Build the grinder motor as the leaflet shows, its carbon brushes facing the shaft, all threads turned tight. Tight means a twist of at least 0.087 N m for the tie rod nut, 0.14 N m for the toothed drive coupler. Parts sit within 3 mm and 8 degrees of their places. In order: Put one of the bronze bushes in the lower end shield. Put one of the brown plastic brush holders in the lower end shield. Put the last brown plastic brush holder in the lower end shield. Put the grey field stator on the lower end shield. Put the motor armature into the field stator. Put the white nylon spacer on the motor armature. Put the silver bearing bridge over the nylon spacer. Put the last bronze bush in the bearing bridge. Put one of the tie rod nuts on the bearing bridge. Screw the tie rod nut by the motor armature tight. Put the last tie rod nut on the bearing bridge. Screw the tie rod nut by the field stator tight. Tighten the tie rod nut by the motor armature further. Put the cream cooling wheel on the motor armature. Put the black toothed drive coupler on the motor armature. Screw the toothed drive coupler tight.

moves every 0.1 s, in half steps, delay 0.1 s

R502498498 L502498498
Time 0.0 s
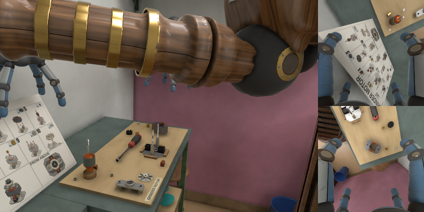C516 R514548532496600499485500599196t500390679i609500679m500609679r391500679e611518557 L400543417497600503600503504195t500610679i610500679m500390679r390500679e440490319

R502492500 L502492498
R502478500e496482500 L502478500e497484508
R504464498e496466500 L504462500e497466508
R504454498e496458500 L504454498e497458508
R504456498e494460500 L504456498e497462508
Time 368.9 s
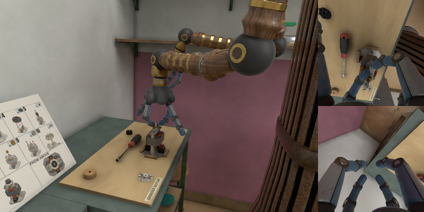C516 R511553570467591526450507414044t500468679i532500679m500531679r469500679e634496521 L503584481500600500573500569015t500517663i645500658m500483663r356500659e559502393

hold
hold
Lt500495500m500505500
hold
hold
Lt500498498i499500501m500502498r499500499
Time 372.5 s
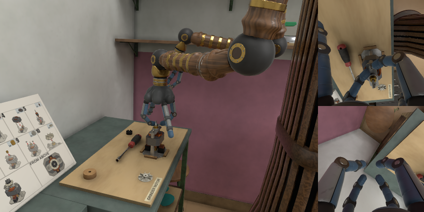C516 R511553570467591526450507414044t500468679i532500679m500531679r469500679e634496521 L503584481500600500587500549014t500517663i641500662m500483663r356500659e558502393

L502498498502468502500
L502498496500492500500r499500499
hold
hold
Lt500495500m500505500
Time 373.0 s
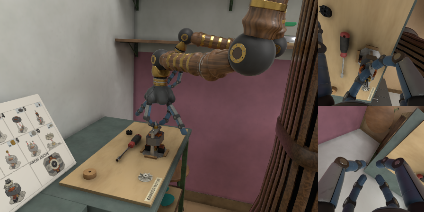C516 R511553570467591526450507414044t500468679i532500679m500531679r469500679e634496521 L503584481499600500573501568014t500517663i646500657m500483663r355500658e559502393

hold
Lt500499499m500501499
Lt500497498i498500502m500504497r502500502
Lt500496496i494500506m500507495r505500505
Lt500495497i492500506m500508495r508500506
L502498498500522500500t500498499i492500506m500503498r508500506
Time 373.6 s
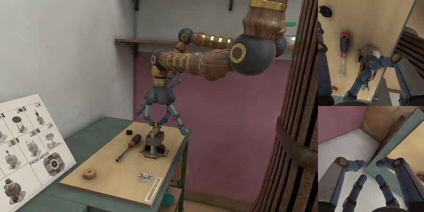C516 R511553570467591526450507414044t500468679i532500679m500531679r469500679e634496521 L503584481499600500573501568004t500512661i642500661m500488661r357500660e559502393

L502500498500558500500i492500506r508500506
L502500498500582500500i492500506r507500505
L502500496500590500500i493500505r507500505
L500500496500592500500
L500500498500592500500
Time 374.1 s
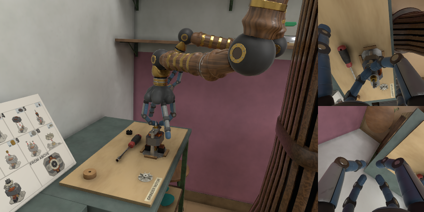C516 R511553570467591526450507414044t500468679i532500679m500531679r469500679e634496521 L503584481499600500599501511004t500512662i630500670m500488661r369500669e559502392

L502500498500592500500
L502500498500590500500
L500500498498590500500
L500500498498592500500
L502500498500592500500
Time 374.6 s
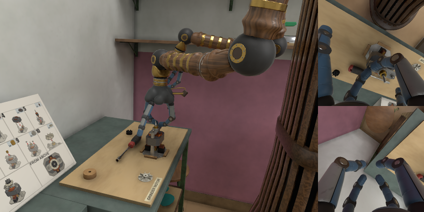C516 R511553570467591526450507414044t500468679i532500679m500531679r469500679e634496521 L503584481499600500566500425004t500512662i630500670m500488661r371500670e558502393

L502498498500590500500
L500498496500570500500
L500500498500532500500
L502500498i498500501m500505497r502500501
L502500498500500500500i497500501r504500502
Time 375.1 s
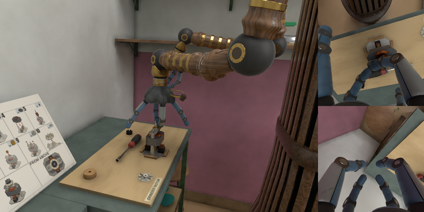C516 R511553570467591526450507414044t500468679i532500679m500531679r469500679e634496521 L503584481499600500522500402004t500512662i629500670m500488661r371500670e558502392

Lt500498498i496500502r505500503
Lt500497498i495500503m500506497r505500503
L502500496500496500500t500498499i498500501m500503498r501500501
L502500496500490500500t500499500i502500499m500499500r497500498
L502500496500468500500t500501500
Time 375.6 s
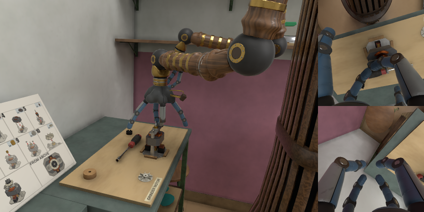C516 R511553570467591526450507414044t500468679i532500679m500531679r469500679e634496521 L503584481499600500525500403004t500512662i624500673m500488661r375500673e558502392

L502500498500436500500t500502500m500498500
L500500498500414500500t500503500m500497500
L500498498500408502500t500503500
L500498498502408502500
L502498496502408500500t500502501i510500494m500498501r491500494
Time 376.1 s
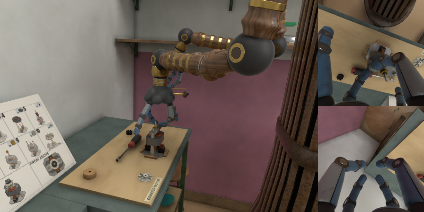C516 R511553570467591526450507414044t500468679i532500679m500531679r469500679e634496521 L503584481499600500585501447011t500516662i627500672m500485661r373500671e558502393

L502498496502408500500i514500490r487500492
L500498498502408500500i513500490r486500490
L500500498500406500500i509500492m500499501r491500493
L502500498500406500500i506500495r495500496
L502498498502408500500i504500497
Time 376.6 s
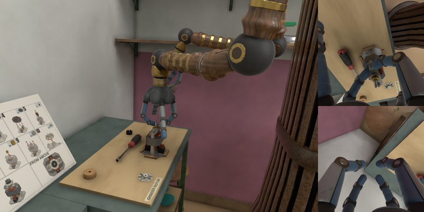C516 R511553570467591526450507414044t500468679i532500679m500531679r469500679e634496521 L503584481500600499594501533014t500517663i643500659m500483663r358500661e558502393

L502498496502416500500
L500498496500448500500
L500498498500482500500r499500499
hold
hold
